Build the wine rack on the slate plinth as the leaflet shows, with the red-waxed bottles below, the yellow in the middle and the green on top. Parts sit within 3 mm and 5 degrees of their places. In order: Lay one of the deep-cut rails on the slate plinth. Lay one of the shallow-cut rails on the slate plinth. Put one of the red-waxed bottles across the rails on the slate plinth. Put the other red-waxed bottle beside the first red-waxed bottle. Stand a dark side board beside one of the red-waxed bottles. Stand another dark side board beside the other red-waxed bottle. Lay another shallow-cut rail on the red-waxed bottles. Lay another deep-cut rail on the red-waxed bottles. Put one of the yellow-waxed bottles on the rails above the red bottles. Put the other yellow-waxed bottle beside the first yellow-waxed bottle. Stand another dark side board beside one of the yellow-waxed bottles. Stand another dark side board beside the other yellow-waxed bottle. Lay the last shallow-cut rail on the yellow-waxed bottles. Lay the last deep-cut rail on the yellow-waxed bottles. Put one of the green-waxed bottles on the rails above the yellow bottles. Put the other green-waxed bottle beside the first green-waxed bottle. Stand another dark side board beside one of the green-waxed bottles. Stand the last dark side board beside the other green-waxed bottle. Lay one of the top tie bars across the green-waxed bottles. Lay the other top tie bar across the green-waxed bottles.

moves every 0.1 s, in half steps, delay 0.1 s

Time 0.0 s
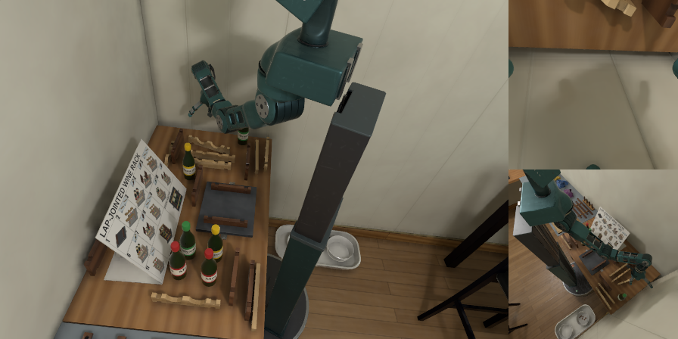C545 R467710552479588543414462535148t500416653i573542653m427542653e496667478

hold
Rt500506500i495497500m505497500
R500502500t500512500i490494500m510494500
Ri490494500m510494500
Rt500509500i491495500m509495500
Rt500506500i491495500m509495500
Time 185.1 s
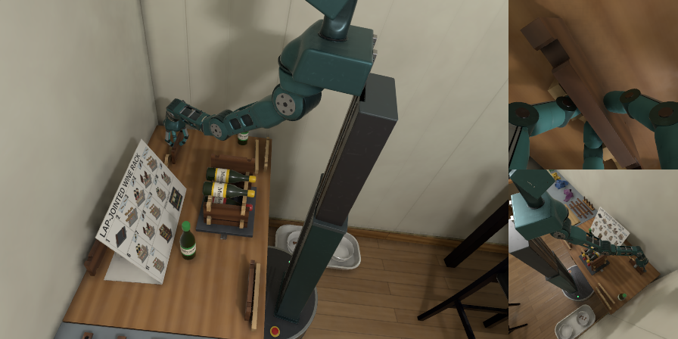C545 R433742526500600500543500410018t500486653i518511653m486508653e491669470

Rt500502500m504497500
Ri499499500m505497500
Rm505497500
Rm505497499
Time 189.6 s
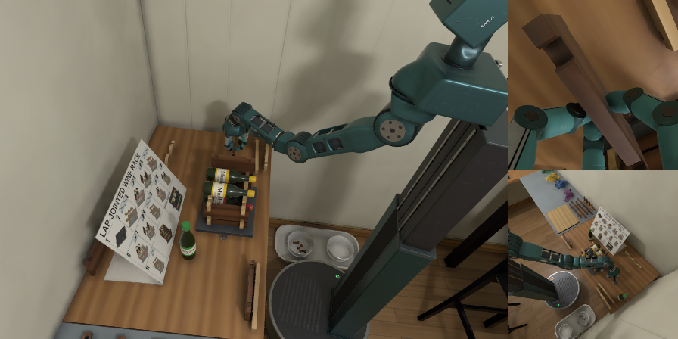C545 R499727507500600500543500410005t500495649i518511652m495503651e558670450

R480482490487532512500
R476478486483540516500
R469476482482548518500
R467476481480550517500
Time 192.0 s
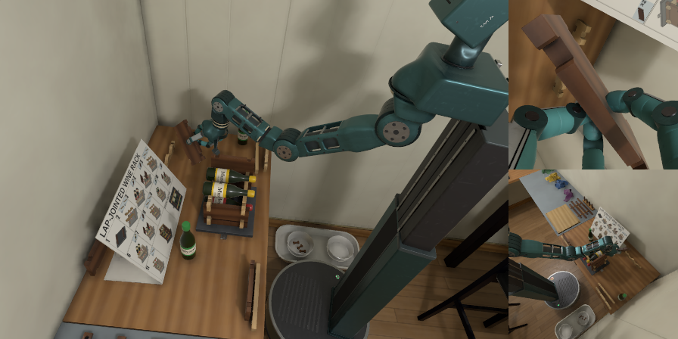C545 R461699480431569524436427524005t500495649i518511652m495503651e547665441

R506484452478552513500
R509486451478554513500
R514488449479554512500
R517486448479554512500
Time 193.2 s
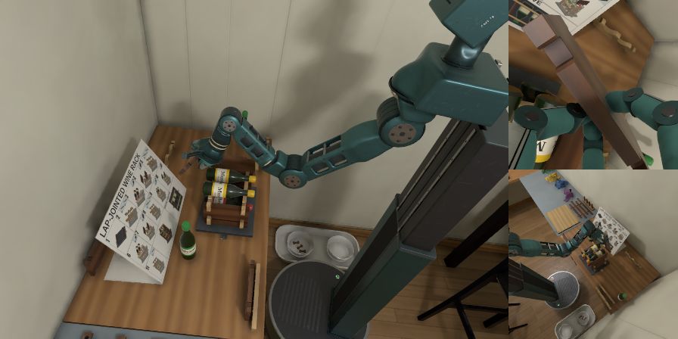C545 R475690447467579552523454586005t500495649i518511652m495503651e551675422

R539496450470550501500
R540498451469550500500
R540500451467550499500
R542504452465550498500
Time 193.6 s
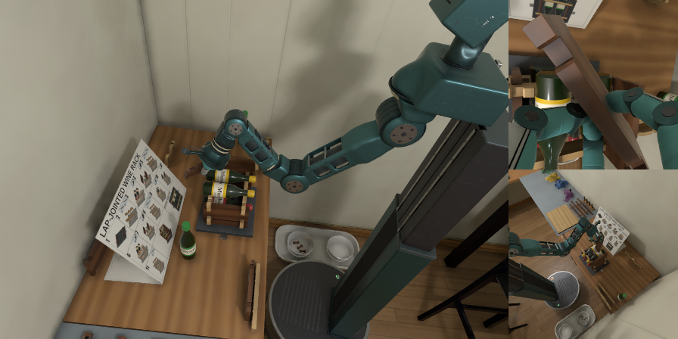C545 R483690436484589542554472579005t500495649i518511652m495503651e552676419

R543510454465548498500
R542514456466546496500
R539524462468544497500
R536532469471540499500
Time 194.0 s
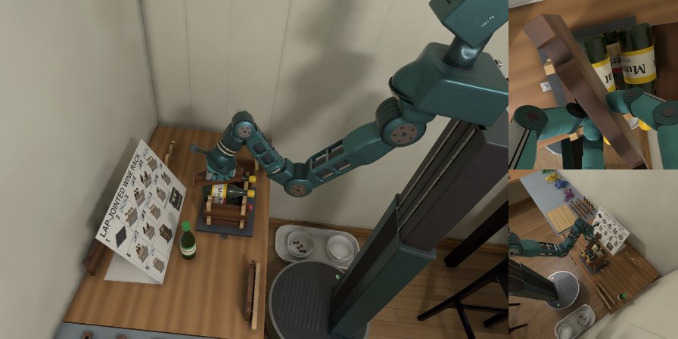C545 R492692426497598522578489561005t500495649i518511652m495503651e557680419

R529542479478532500500
R520542488485522499500
R510528494
R504510497498504499500
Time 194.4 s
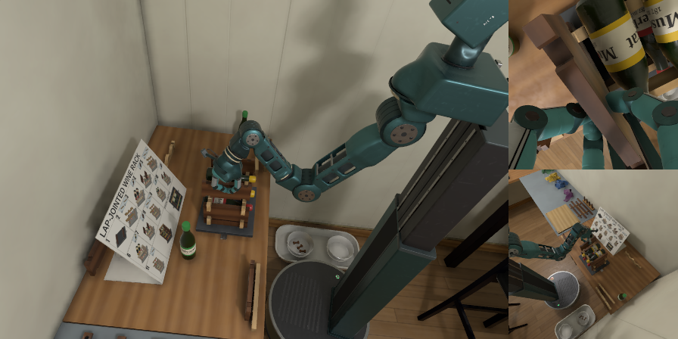C545 R498701422501600507589496545005t500495649i518511652m495503651e564685418

hold
R500498500
hold
R499502502
R499508502499502497500
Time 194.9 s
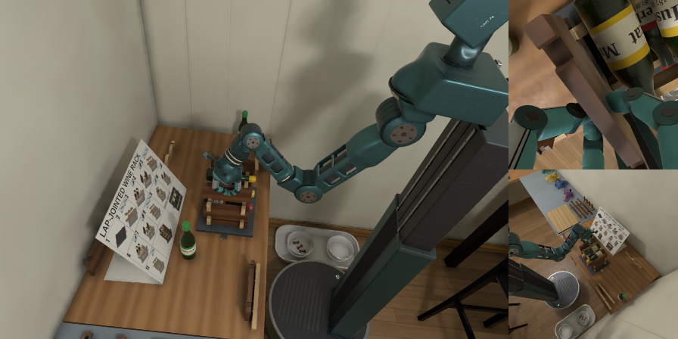C545 R498701422501600508590496544005t500495649i518511652m495503651e564685418

R500512500
R498510499497502496500
R500510500499502497500
R500510500
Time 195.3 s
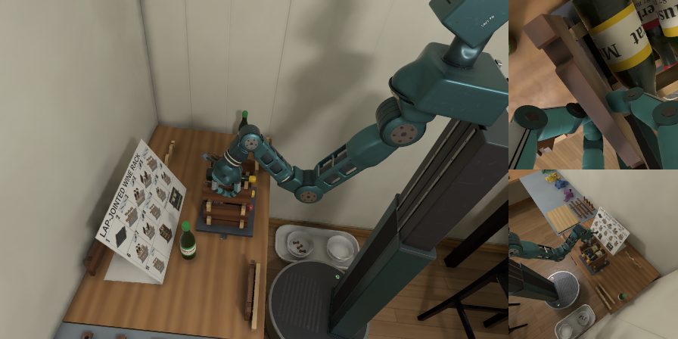C545 R498703422503600506590494543005t500495649i518511652m495503651e564685418

R500512500
R500510500
R502510501
R500512500
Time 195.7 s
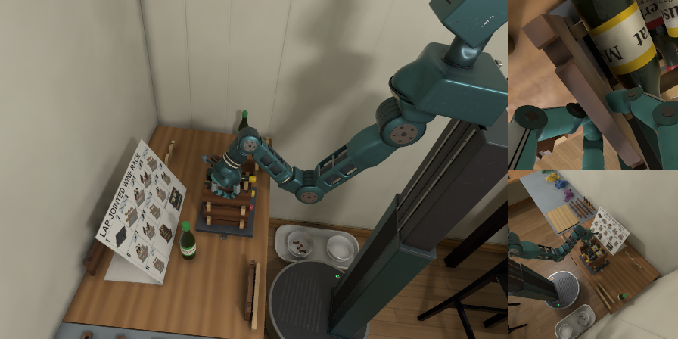C545 R498706422503600507590494543005t500495649i518511652m495503651e565685418

R500512500
R500510500
hold
R500502500
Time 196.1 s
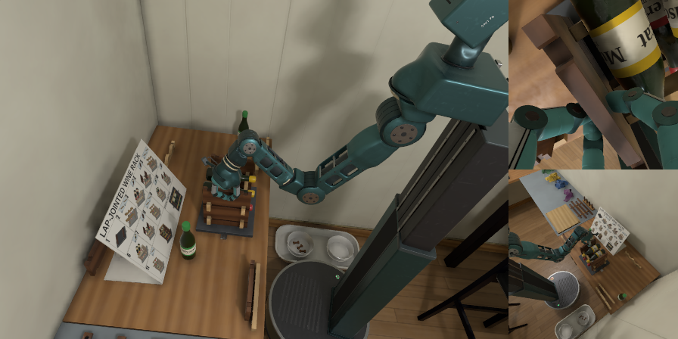C545 R498708422503600507590494543005t500495649i518511652m495503651e566686418

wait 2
R500502500t500522484i463479471m531482469
Rt500504495i479488487m513493488
R500504500t500482502i501500498m488507500
Rt500476503i509505500m478513502
Rt500474504i510506501m477513503
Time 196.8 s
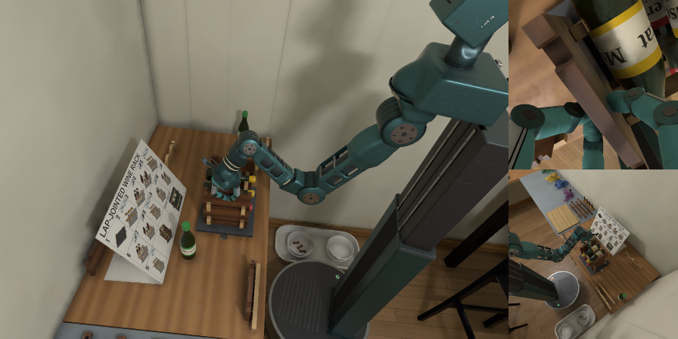C545 R498709422503600507590494543013t500487649i519511651m491505649e567686418

R500498500i511506501m481511502
R500482500t500495501i504503501m493504501
R501462503m499501500
R503442508i499499500
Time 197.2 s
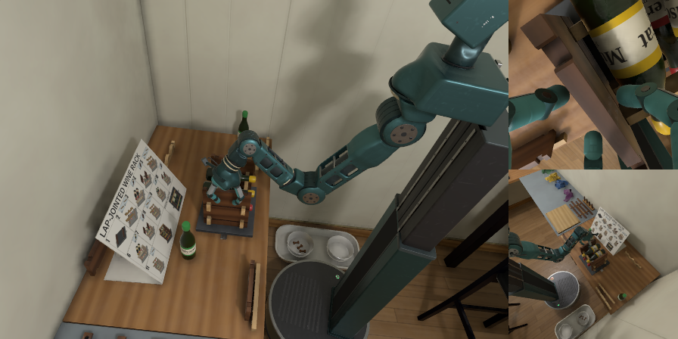C545 R498706422503600507590494543050t500467653i529517652m471517653e565685418

R507432521500502500500t500501500
R517442560501508503500
R528460599504514504500
R537478622506516505500
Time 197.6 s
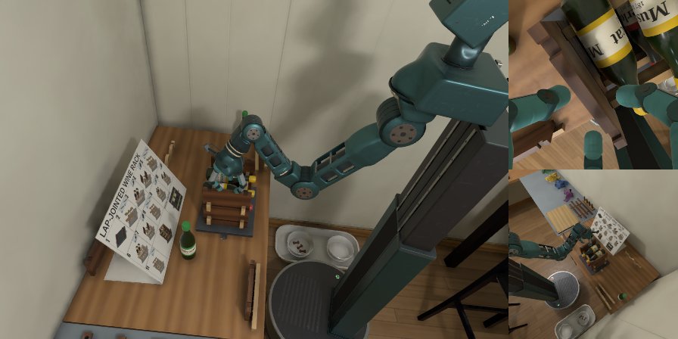C545 R501693433501600508592496538048t500468653i528516652m472516653e561682424

R541490628505514503500
R544500627506514501500
R545506625506514501500
R546512622509514500500
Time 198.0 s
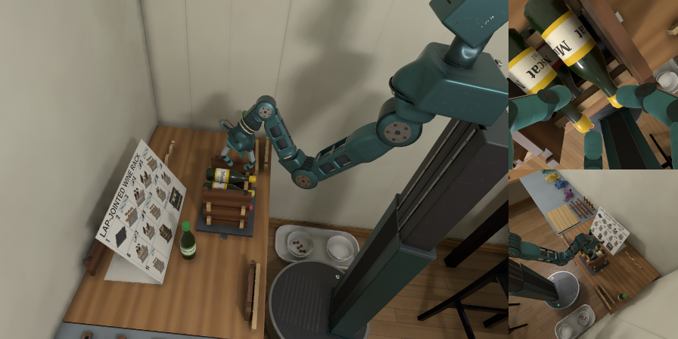C545 R510693460500599511596497528048t500468653i528516652m472516653e566682436

R546520622509514500500
R549534616509516500500
R551548613511516501500
R551558608511516501500
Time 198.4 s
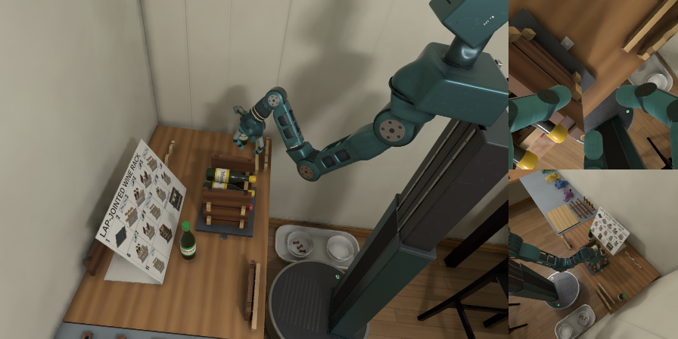C545 R519698482502599516598495518048t500468653i528516652m472516653e574683443

R548564605512516504500
R548570600512516504500
R550572597514516503500
R551576595514516503500
